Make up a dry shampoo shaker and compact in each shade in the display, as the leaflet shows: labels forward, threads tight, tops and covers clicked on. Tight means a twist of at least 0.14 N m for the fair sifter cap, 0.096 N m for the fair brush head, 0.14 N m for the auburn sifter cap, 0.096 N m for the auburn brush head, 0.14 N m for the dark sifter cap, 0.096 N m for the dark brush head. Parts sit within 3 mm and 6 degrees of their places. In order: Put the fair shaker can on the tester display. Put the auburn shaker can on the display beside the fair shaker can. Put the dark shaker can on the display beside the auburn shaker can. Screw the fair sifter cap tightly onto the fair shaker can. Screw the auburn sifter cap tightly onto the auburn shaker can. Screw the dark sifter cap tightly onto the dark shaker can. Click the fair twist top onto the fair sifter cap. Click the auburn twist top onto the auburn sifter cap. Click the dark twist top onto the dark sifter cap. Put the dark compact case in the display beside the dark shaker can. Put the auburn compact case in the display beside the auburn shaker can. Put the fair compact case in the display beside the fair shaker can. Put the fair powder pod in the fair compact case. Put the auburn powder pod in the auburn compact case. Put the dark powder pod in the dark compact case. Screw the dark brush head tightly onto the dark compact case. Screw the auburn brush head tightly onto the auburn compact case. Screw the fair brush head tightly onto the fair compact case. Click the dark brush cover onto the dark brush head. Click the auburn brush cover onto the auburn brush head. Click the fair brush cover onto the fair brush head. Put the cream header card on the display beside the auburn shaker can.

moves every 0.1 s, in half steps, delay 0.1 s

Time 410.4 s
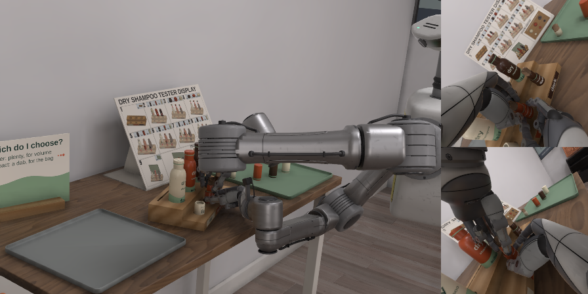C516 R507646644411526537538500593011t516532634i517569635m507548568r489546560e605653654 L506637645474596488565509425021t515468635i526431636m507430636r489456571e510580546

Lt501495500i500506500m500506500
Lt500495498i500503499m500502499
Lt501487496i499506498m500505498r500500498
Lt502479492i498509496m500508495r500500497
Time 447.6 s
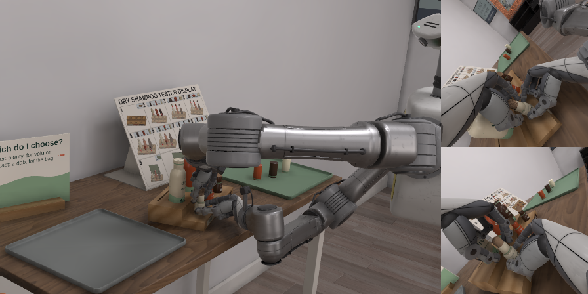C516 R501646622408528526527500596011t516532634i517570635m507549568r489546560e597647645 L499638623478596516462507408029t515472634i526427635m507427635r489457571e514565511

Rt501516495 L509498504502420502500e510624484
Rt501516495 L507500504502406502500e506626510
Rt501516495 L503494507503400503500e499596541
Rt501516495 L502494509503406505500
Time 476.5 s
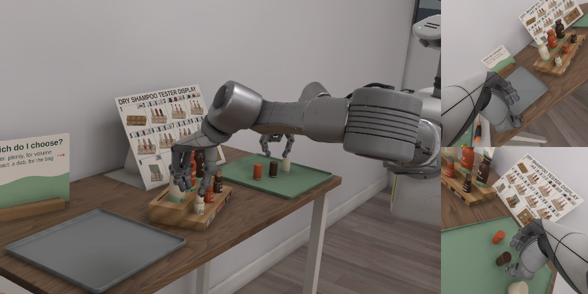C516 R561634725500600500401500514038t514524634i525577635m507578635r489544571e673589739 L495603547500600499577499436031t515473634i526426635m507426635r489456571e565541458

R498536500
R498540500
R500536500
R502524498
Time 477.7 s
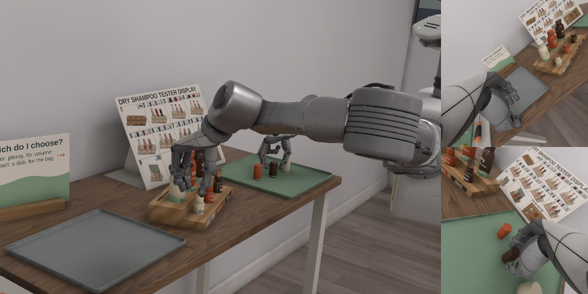C516 R560645725500600500401500514028t515528634i525572635m507573635r489544571e672596738 L495603547500600499577499436031t515473634i526426635m507426635r489456571e565541458

Rt500507498i500497499m500497499r500500499
Rt501514496i499494498m500495498r500500497
Rt502520494i499490497m500491496
Rt501517495m500491497r500500497
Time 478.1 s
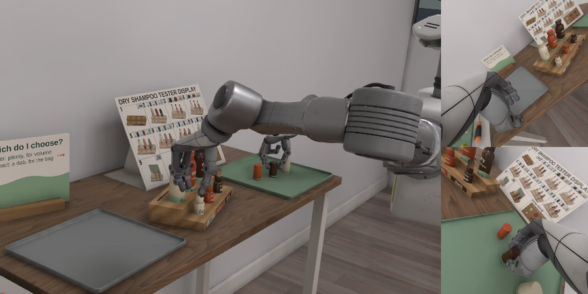C516 R560645725500600500401500514021t516533633i526570635m507570635r489544569e672596738 L495603547500600499577499436031t515473634i526426635m507426635r489456571e565541458

R502494500t501517495i498490497r500500497
R501478496500498500500t501517495r500500497
R497460485500492500500t501517495r500500497
R487452456500476500500t501517495r500501497
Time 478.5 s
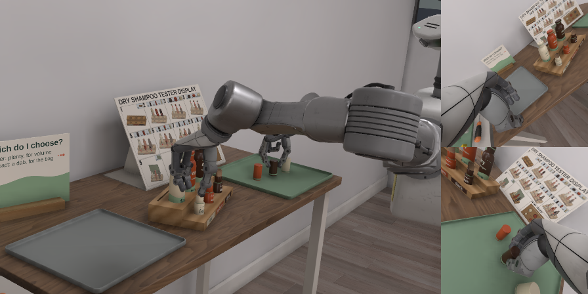C516 R560642725500600500401500513020t516533634i525569635m507569635r489544566e672595738 L495603547500600499577499436031t515473634i526426635m507426635r489456571e565541458

R477452427500460500500t501517495r500501497
R473460408500450500500t501517495r500501497
R471468401498448500500t501517495i499491498
R466472402498448500500t501517495r500501498
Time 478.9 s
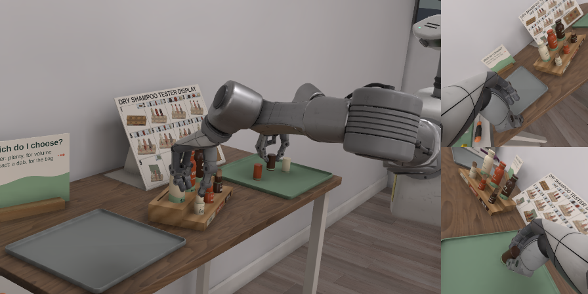C516 R555634709500600501401500484020t516533634i525569635m507569635r489545562e665592740 L495603547500600499577499436031t515473634i526426635m507426635r489456571e565541458

R462472403498448500500t501517495
R453472408498448500500t501517495r500502499
R441472413498448500500t501517495
R431472423498448500500t501517495
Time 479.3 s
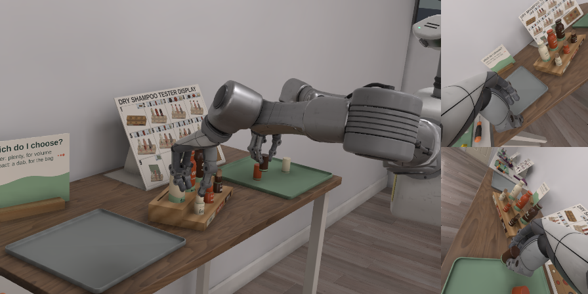C516 R546628690501600501414501449020t516533634i526569635m507569635r489547560e649593739 L495603547500600499577499436031t515473634i526426635m507426635r489456571e565541458

R423472432500448500500t501517495
R417474439500448502500t501517495
R414474444498448502500t501517495
R413474448498450502500t501517495
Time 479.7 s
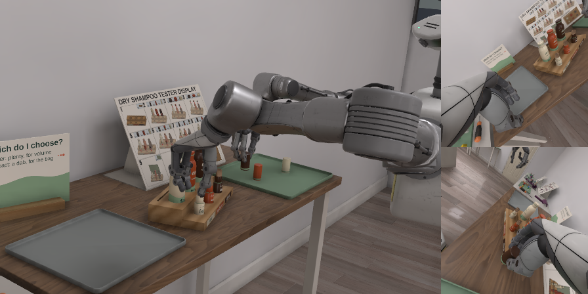C516 R529623676501600501439501421020t516533634i526569635m507569635r489547560e623593734 L495603547500600499577499436031t515473634i526426635m507426635r489456571e565541458

R418474453500452500500t500517495
R440480464500464500500t500517495
R464486478500480502500t500517495
R484492490502490502500t500517495
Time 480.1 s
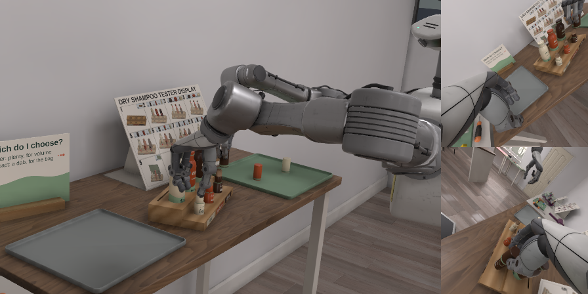C516 R514619667502600500466501406020t516533634i526569635m507569635r489547560e600589722 L495603547501600499577499436031t515473634i526426635m507426635r489456571e565541458

R491494496502494502500t500517495
Rt500517495
R498498498t500517495
R500498500t500517495
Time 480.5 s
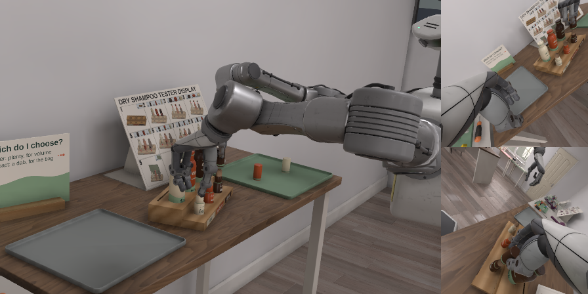C516 R512618666501600501469501405020t516533634i526569635m507569635r489547560e596588719 L495603547500600499577499436031t515473634i526426635m507426635r489456571e565541458

Rt500517495
Rt500517495
Rt500517495
Rt500517495
Rt500517495
Rt500517495
Rt500517495
Rt500517495
Rt500517495
R503498503t500517495
Rt500517495
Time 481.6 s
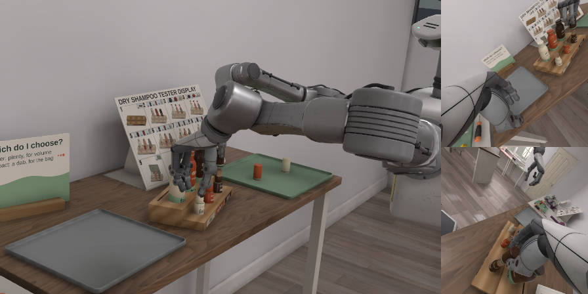C516 R511618666500600501469501405020t516533634i526569635m507569635r489547560e596588719 L495603547500600499577499436031t515473634i526426635m507426635r489456571e565541458

Rt500517495
Rt500517495
R503502503498498500500t501525490i498487495m499488495
R505510505496498501500t501527490i498486495m499487495
R507516506496500501500t502529489i498484495m499486494
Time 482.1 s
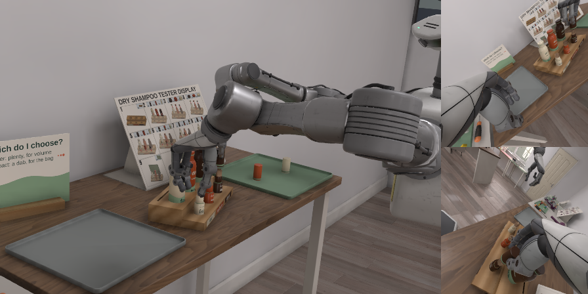C516 R511619666500600500470500405019t516534634i526569635m506569635r489547560e596588719 L495603547500600499577499436031t515473634i526426635m507426635r489456571e565541458

R505520505t502528489
R503522503498500502500t502528489
R502526500t501528489
R502526500t501528489i496484494
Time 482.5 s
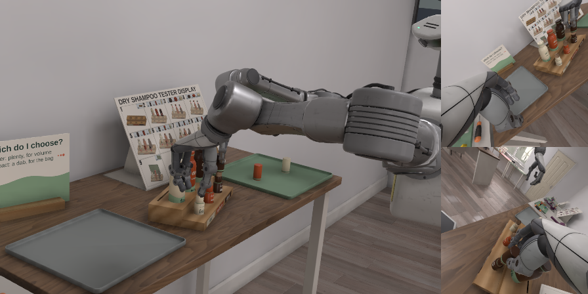C516 R512624667500600498470498405018t516534634i527569635m506568634r489547560e597592719 L495603547500600499577499436031t515473634i526426635m507426635r489456571e565541458

R504526501t501528489
R504526501t501528489
R504524501t501528489
R502520500t501528489
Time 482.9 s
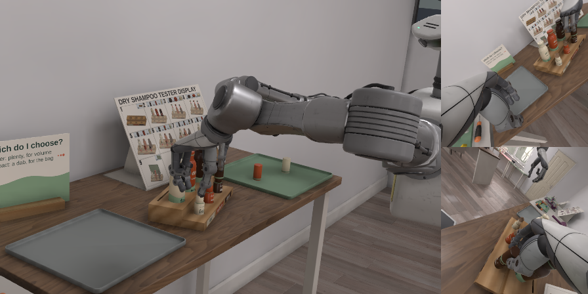C516 R512630667500600498470498405018t516534634i526569635m506568634r489547560e598595719 L495603547500600499577499436031t515473634i526426635m507426635r489456571e565541458

R502514498t501528489i497483494m501487495
R502510498t501528489
R504512501t501528489
R504514501t501528489
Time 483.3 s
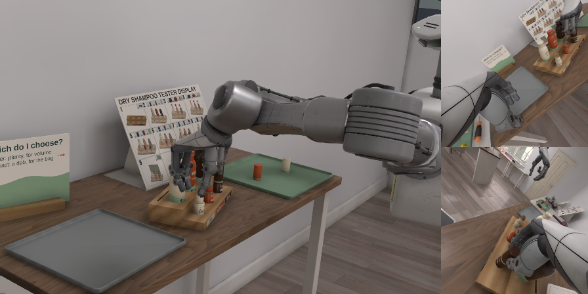C516 R512632667499600498470498405018t516534634i526569635m507568635r489547560e598597718 L495603547500600499577499436031t515473634i526426635m507426635r489456571e565541458

Rt501528489
R503508503t501528489
R503500503t501528489
R503494503t501528489
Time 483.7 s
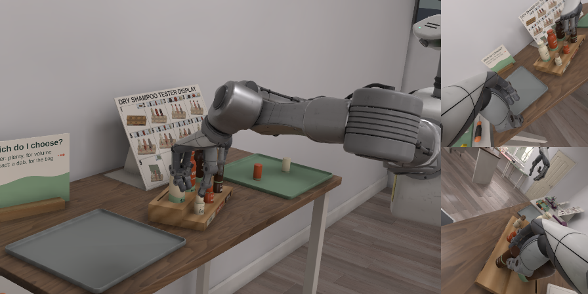C516 R512632667499600498470497405018t516534634i526569635m507568635r489547560e599597718 L495603547500600499577499436031t515473634i526426635m507426635r489456571e565541458

R504490501t501528489
R504488501t501528489
R504490499t501528489
Rt501528489
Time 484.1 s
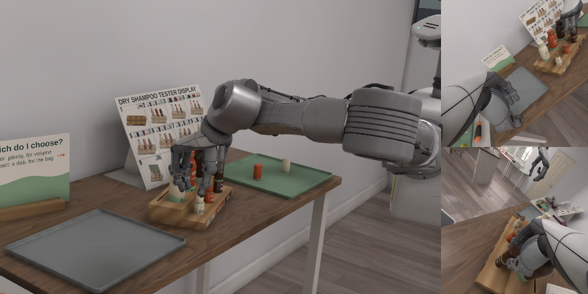C516 R512631667500600498470498405018t516534634i526569635m507568635r489547560e598596719 L495603547500600499577499436031t515473634i526426635m507426635r489456571e565541458

Rt501528489
Rt501528489
R504502501500502500500t501528489
R504508501500506500500t501528489
R504508501500506500500t501528489
